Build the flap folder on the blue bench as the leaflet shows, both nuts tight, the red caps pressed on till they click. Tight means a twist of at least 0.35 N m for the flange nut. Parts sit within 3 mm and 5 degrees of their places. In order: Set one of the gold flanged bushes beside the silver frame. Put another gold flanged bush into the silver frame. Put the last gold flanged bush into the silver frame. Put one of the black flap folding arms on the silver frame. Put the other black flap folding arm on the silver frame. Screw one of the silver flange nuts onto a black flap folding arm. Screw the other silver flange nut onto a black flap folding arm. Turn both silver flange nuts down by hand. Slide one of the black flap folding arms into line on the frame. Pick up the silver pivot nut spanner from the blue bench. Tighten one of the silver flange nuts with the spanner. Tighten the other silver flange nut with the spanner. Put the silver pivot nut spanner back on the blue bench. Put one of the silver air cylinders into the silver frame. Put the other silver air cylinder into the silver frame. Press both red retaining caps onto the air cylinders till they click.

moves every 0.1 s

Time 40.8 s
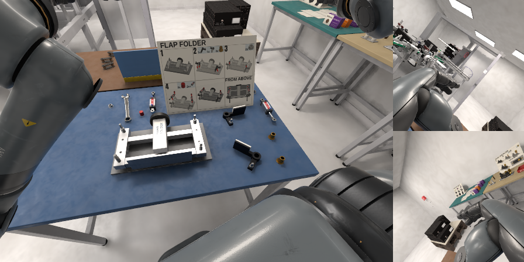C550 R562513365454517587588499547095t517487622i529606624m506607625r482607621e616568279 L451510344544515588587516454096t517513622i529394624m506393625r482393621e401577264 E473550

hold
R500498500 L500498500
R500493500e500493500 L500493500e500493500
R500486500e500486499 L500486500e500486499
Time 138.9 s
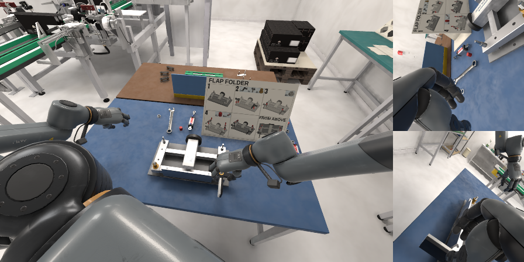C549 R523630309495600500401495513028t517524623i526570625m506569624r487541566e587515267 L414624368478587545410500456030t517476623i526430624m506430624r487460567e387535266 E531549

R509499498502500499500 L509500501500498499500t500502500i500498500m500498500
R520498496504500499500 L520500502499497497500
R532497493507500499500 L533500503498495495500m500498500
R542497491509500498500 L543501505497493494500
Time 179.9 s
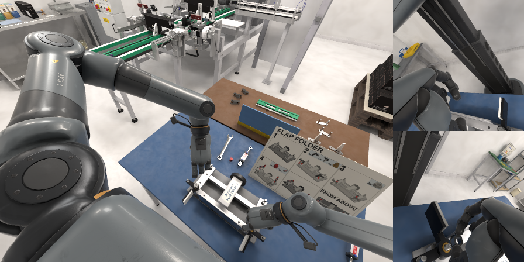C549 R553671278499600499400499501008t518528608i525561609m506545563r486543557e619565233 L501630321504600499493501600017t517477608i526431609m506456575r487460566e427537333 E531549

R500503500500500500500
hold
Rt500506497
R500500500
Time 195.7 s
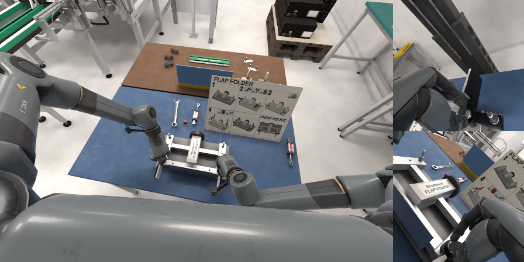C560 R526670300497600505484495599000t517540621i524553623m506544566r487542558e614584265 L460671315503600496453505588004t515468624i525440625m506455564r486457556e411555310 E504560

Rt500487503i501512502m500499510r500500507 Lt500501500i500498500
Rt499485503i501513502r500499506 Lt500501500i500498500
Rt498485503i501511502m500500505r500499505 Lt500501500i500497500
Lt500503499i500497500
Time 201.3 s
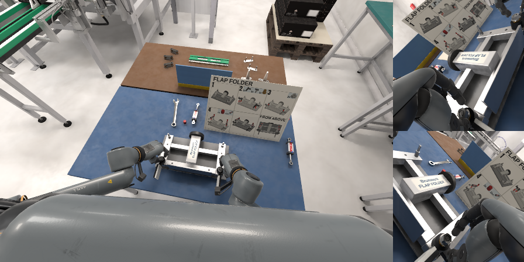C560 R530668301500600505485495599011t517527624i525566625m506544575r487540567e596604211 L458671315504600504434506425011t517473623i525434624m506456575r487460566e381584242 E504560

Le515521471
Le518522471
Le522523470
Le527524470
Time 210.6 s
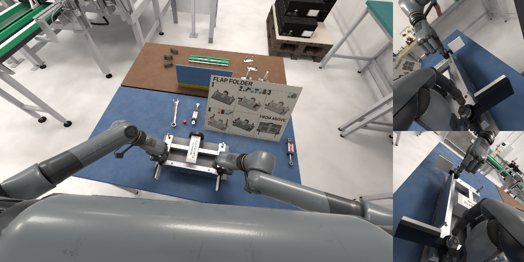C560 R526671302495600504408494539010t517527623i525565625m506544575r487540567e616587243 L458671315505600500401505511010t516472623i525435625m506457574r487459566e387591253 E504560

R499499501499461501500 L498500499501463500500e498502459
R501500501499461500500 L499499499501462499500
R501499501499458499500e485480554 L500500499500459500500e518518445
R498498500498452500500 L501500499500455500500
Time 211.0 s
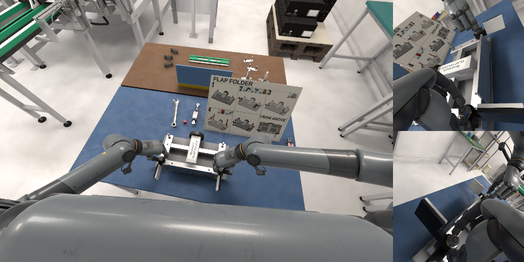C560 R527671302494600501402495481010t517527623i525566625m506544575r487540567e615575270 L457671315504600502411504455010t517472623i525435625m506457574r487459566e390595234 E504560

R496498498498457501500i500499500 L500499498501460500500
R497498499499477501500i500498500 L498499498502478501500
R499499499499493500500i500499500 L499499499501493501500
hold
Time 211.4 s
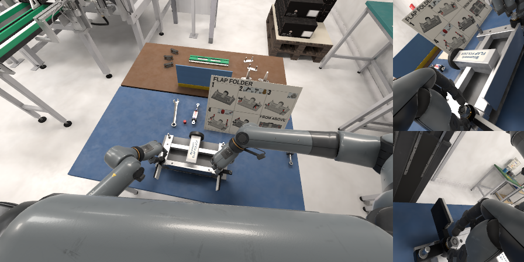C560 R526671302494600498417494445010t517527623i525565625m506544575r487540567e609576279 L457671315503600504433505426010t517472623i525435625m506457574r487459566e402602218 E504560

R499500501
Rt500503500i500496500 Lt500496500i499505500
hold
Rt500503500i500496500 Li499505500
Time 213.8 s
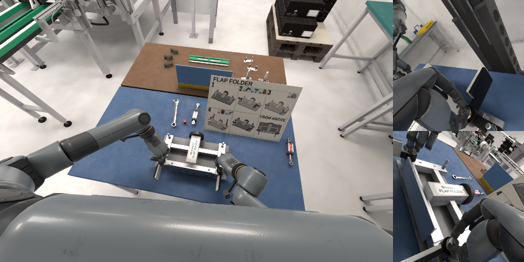C560 R527670302496600506462493592000t514534623i525559624m506545564r487542556e594605209 L459671315504600497434505575002t515466623i525441625m506455563r486457556e393591271 E504560

R501500499500536499500t509525490r500501500 L501500501500534500500
R501500499500518499500 L501500501499516501500
L501500501500504501500
hold
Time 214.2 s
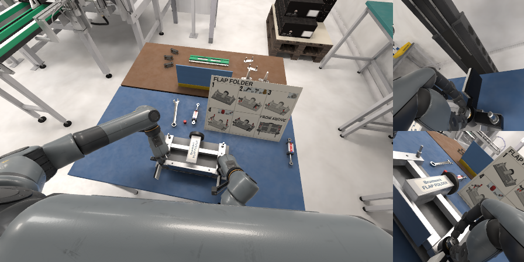C560 R527670302498600506486493599001t515534623i525559624m506545564r486543556e577608199 L459671315502600496453505588001t515466623i525441625m506455563r486457556e398592278 E504560

R501500500
Rt505513496i499488495 Lt504488496i499512495
Rt499500500i500499500 Lt500499500i500501500
R501500500t500499500i500501500 Lt500501500i500499500
Rt500499500i500501500 Lt500502500i500499500
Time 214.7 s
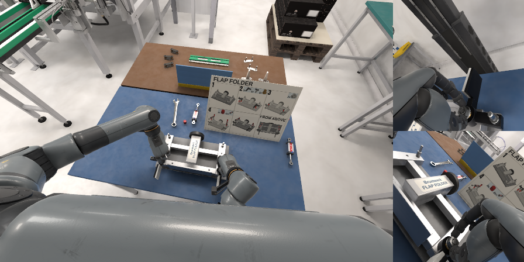C560 R527670302498600506486493599003t514533623i525561625m506545564r486543556e577608199 L459671315502600496453505588004t514467623i525439625m506455563r486457556e398592278 E504560

Rt500498500i500501500 Lt500502500i500499500
Rt500498500i500502500 Lt500503500i500498500
Rt500497499i500503499 Li500497500
Li500498499
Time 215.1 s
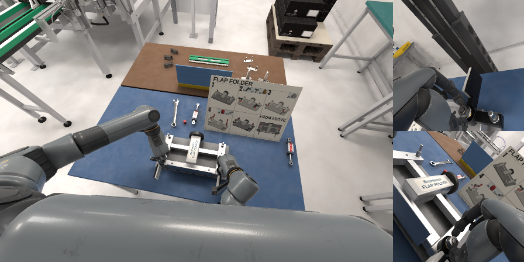C560 R527670302499600506486494599007t514530623i525564625m506545564r486543556e577608199 L459671315502600496453504588008t514470623i525436625m506455563r486457556e398592278 E504560

Rt501498500i500501500m500499502r500499502 Lt501501500m500501503r500501502
Rt501498501m500500506r500499505 Lt502501500m500500506r500501505
R499500500500488500500t502499501m500499507r500499505 L500500500500489500500m500500506r500501505
R498500502500466500500m500499507r500499505 L499500500500468500500t501501501i500500501m500500506r500501505
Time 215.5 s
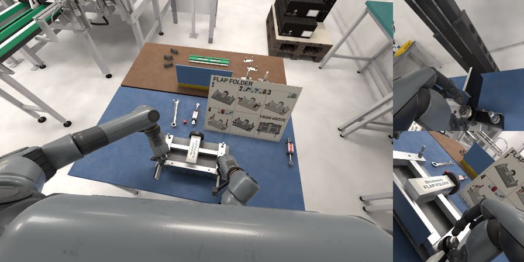C560 R527670302498600506484494598009t515528623i525565625m506544568r487542560e580608200 L459671315502600496451504587009t516471623i525435624m506456568r487458560e397592277 E504560

R499499503500453500500t501500500m500500505r500499505e585475563 L498500501500455500500m500500505r500501505
R501499502500451501500r500499504 L499500501500454500500m500500504r500501505
R502500502499453501500 L499500501500456499500
R502500502499457500500m500500501r500500501e540460575 L497500500500458499500
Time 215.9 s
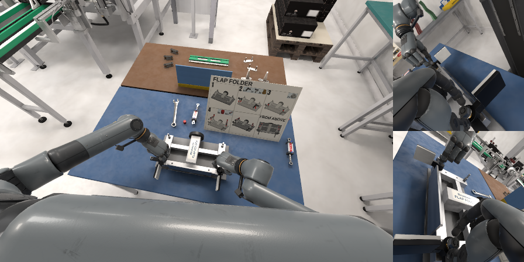C560 R526671302495600505421493561009t516528623i525565625m506544574r487540566e611595231 L458672316504600499406504534010t516472624i525435625m506456574r487460566e388590261 E504560

R500499501499459500500r500500501e522464567 L497500499500461499500
R497499500499459501500m500500501 L498500499501462500500
R500499501499460500500e502464570 L498500499501461500500e498503458
R502499502499459500500 L500500499501460500500
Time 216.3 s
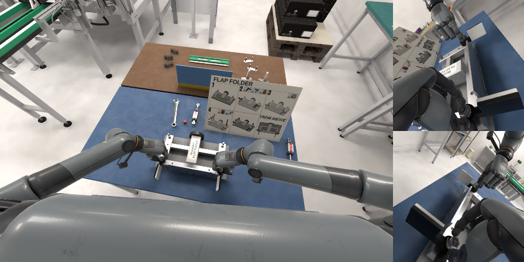C560 R526671302494600503401494512009t516528623i525565625m506544575r487540567e617580260 L458672316504600501401504484010t516472624i525435625m506456574r487460567e385590245 E504560

R500499500498455500500 L501500498501457500500e526527438
R497498500498452500500 L501500498501455499500
R497498499499466501500 L498499498501467500500t501500500
R499498499499486501500
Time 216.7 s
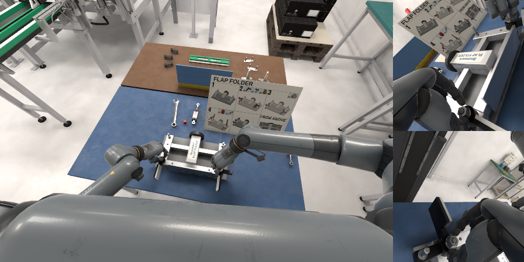C560 R526671302494600499413495450010t516528623i525565625m506544575r487540567e610577276 L458671315504600503429505430010t516472624i525435625m506456574r487460567e399600220 E504560

L500500500
R500500501
L500501500500499500500
R499500500
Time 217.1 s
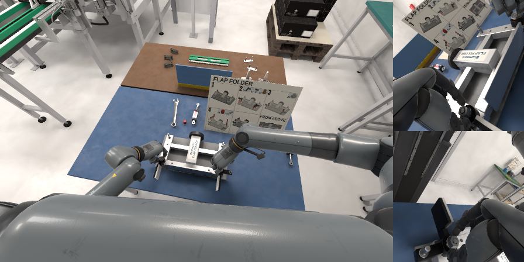C560 R526671302494600498417494445010t516528623i525565625m506544575r487540567e609577277 L457671315503600505433505426010t517472624i525435625m506456574r487460567e400601219 E504560

Rt501503500i500496500 L500500499500500500500t500495500i500506500
Rt500504500 Lt500494500
Ri499496500 Lt500494500i500507500
Rt500503500i500501500 L500500500t500497499i499506498
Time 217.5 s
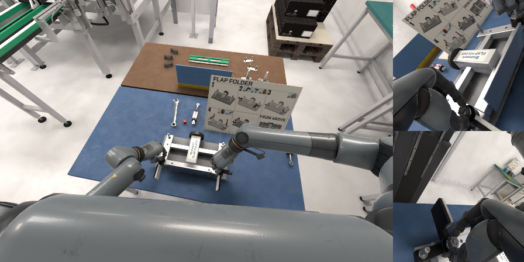C560 R526671302494600498416494445006t517530623i525563625m506544575r487540567e609577277 L457671315503600505434505425005t517469624i525438626m506456574r487460567e400601219 E504560

Rt501501500i500497499 Lt501493498i499509497m500500499r500500499
Rt501508498i499490497m500500498r500500498 Lt501490497i499511496m500500498r500500498
Rt501510497i499487496m500500497r500500497 Li499511497m500500497r500500497
Rt501510497m500500497r500500497 Lt501489497i499512496r500500497
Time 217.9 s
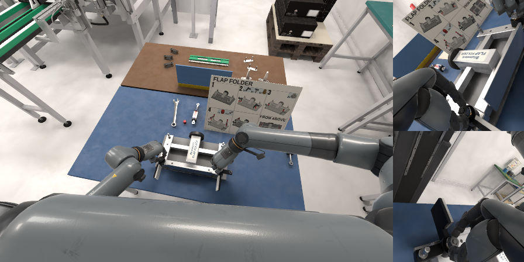C560 R526671302494600498417494445003t516532623i525561625m506544573r487540565e609577277 L457671315503600504434505425003t516468624i525440626m506456572r487460565e400601219 E504560

R500500501500507500500m500500497r500500497 L500500500500507500500t502489497i499513496m500500498
R501500501500524500500m500500497r500500497 L501501501500523500500t502488497i499514495m500500498r500499498e466480537
R502500501501537499500m500500497r500500497 L501501501500536500500t503487497i499515495m500500498
R502500501501541500500t503510497i499487496m500500497r500500497e519500464 L500500501499540500500t504485496i499515495m500500498r500500498e463466565
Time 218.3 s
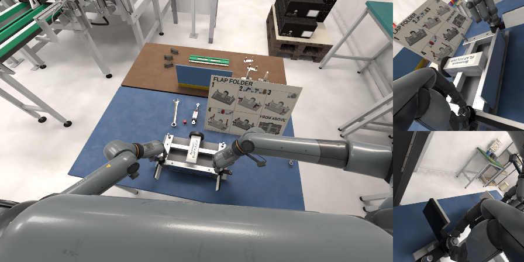C560 R526671302495600500404495474002t516533623i525561625m506544569r487540561e614576271 L458671315504600504414505449003t515468624i525441625m506456570r487459562e389594234 E504560

R502500501500541501500t503513496i499485494m500500497 L500501502499539500500t504484495i499516494r500500499
R502500500500540501500t503516495i498483493m500500497r500501497 L501501501500538500500t504484495i499518493m500500499r500500499
R501500499501539501500t503519493i498479491m500500497e499535431 L501500501500538500500t503483494i498519492m500500499
R500500499501540500500t504522492i498477490 L501500501499539500500t504482494m500500499r500500499
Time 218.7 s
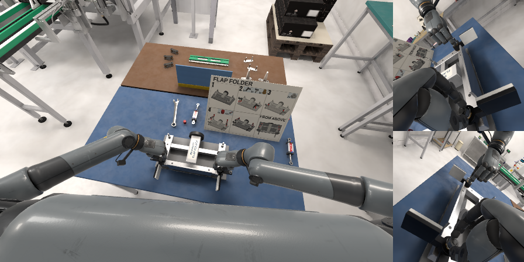C560 R526671302494600501403494525002t515533623i525560624m506544566r487541558e617585248 L458671315504600502400504496002t516467624i525441626m506456568r487459561e384586255 E504560

R500500499501542500500t506523491i498477489m500501498r500501499 L501500501499540500500t504481493i498520491m500500498
R501500499501543500500 L501500501499541500500t505479493i498521491r500499499
R501500499501545499500r500501499 L501500501500543500500
R501500499501546499500 L501500501500543500500t505478492i498523490m500500499r500499499
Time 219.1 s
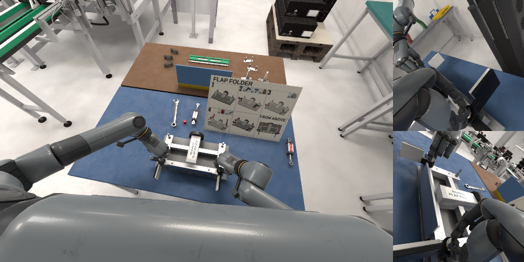C560 R526671302495600505443493582001t513533623i525558624m506545563r486542557e599603214 L459671315504600498420504560002t515467624i525441625m506456566r487458560e390589270 E504560

R501500498501545499500 L501500500500543500500t506477491i498524489r500500499
R502500498500532498500 L501500501500530500500
R502500499500514498500 L501500501500513500500t507475491i498526488m500500499r500500498
R501500499500503499500 L501500501500503501500
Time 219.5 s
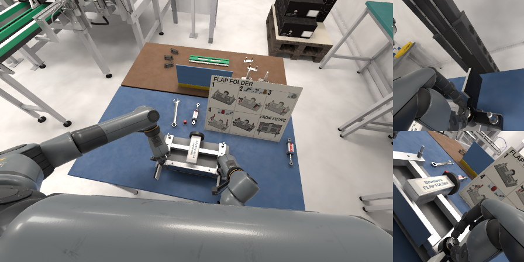C560 R528671302498600506485493599001t514534622i525559624m506545563r486543556e574608197 L459671315504600496452505588001t515466623i525441626m506456565r487458558e398590279 E504560

Rt508523491 Lt507474489i498528486m500499498
Rt508520493i498479491 L501500501t506476491i498526488
R501500500t503509497i499490496 Lt503489497i499512496m500501500
Rt499500500i500499500 Lt500501500i500499500m500501501
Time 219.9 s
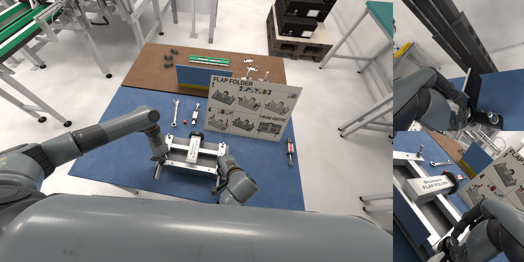C560 R527671302498600507485493599002t515533623i525560625m506545563r486543556e573608197 L459671315502600496452505588002t515466623i525441626m506455564r487458557e397590279 E504560

Rt499499500i500501500 L501500501t500501500
Rt499499500i500501500 Lt500502500i500499500
Rt500498500i500501500 Lt500502500i500499500
Rt500497500i500502500 Lt500504500i500497500
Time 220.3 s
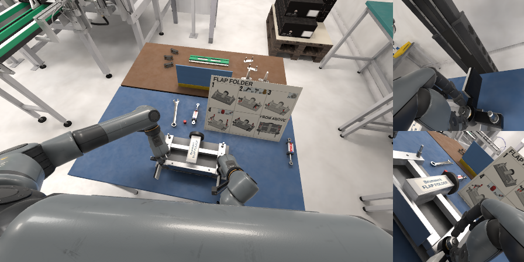C560 R527671302499600506485493599005t514531623i525562625m506545563r486543556e573608197 L459671315502600496452505588006t515469624i525438626m506456565r487458557e397590279 E504560

Rt500498500i500502499 Lt501504500i500495499m500500505r500501504
Lm500500506r500502506
Rt500499500m500500501r500500501 Lt501501500i500499499m500500506r500502506
Rt502499500m500499505r500499505 Lt501500500m500500505r500501505
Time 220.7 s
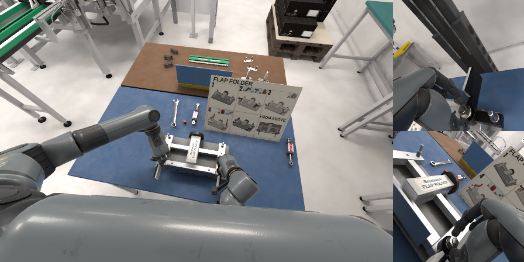C560 R527671302499600506485493599008t514530623i525564624m506545563r486543556e573608197 L459671315502600496452505588011t516472624i525433625m506456570r487460562e397590279 E504560

R499500500500484500500t502498501i500501501m500500506 L499500500500485500500m500500504r500500504
R498500502500462500500t502499501m500500506r500499505 L499501500500464500500t501500500i500501500
R499499503500451500500m500500506r500499505 L499500501500454500500
R501499502500450501500t501500500m500499505r500499505e585463583 L499500501500453500500
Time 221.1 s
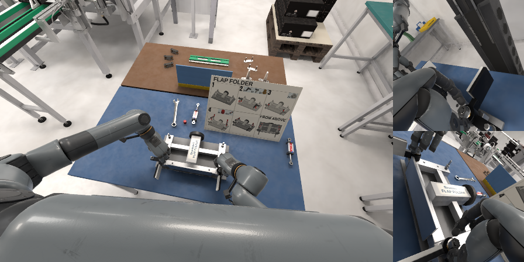C560 R526671302497600506451493587010t516528624i525565625m506545570r487541562e597604213 L459672315503600497426504567011t517472624i525435625m506456574r487460566e392590270 E504560

R501500502499452501500 L498500501500454500500
R502500502499456500500e543454584 L497500500500457499500
R501499502499459500500e523457576 L497500500501460499500
R500499501499459501500 L497500499501461500500
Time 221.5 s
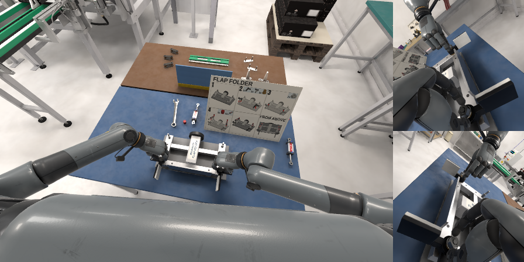C560 R526671302494600503405494529010t517528624i525565625m506544574r487540566e616586247 L458672316504600500400504500010t517472624i525435625m506456574r487460567e384587254 E504560

R501499501499459500500e498467568 L498499498501460500500
R501499501499458500500 L501499498501460499500e511519445
R498499500499454500500 L502499498501457499500
R497498500499456500500 L499500498501458500500
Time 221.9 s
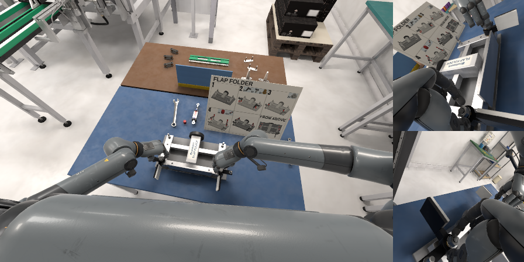C560 R526672302494600501403495475010t517528624i525566625m506544574r487541566e613577271 L458672315504600502413505450010t517472624i525435625m506456574r487460567e389594232 E504560

R498498499498473501500 L498500499501474501500
hold
R500500500499498500500 L500500501
hold
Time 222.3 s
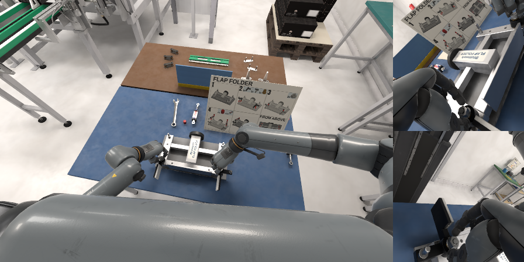C560 R526671302494600498417494445010t517528624i525565625m506544574r487541566e609578277 L457671315503600504433505426011t517473624i525435625m506456574r487460567e398600221 E504560

Rt500503500i499496500 Lt500497500i500503500
Rt500505500i499495500 Lt500495500i500505500
Ri499494500 Li500505500
Rt500504500i500500499 L500500499500499500500t500501500i500505500
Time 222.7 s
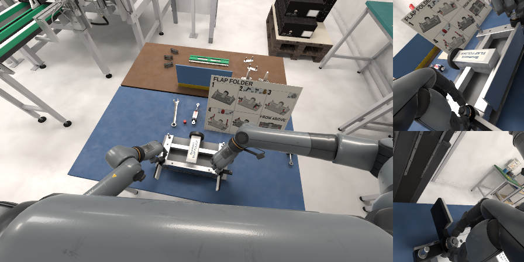C560 R526671302494600498417494445005t516531624i525562626m506544574r487541566e609578277 L457671315503600504433505426006t517469624i525438625m506456574r487460567e398600221 E504560

Rt501506498i499493497 L500500500t501494498i500506498
Rt502515495i499483494m500500497r500500498 L500500500500500500500t501492498i499507497m500500498r500500498
Rt503523491i498474489r500500497 Lt501490498i499509497m500500497r500500497
Rt504523491i498474488m500500497r500500497 Lt501490498i499510497m500500497r500500497
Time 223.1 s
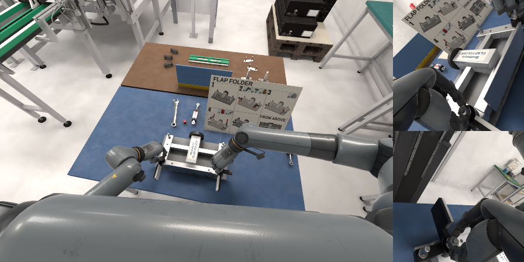C560 R526671302494600497417494445001t515534623i525560625m506544572r487541564e609578277 L457671315503600504434505425004t517468623i525439625m506456573r487460565e398600221 E504560

R500500501500504500500m500500497r500500497 L500500500500504500500t501490497i499511496m500500497r500500497
R501500501500520499500m500500497r500500497 L502500501500520500500t501489497i499513496r500499498
R502500502501536499500m500500497r500500497 L502500501500535500500t502489497i499513495m500500498r500499498e456466560
R503500502501542500500m500500497r500500497 L500501502500539500500t504486496i499513495m500500498
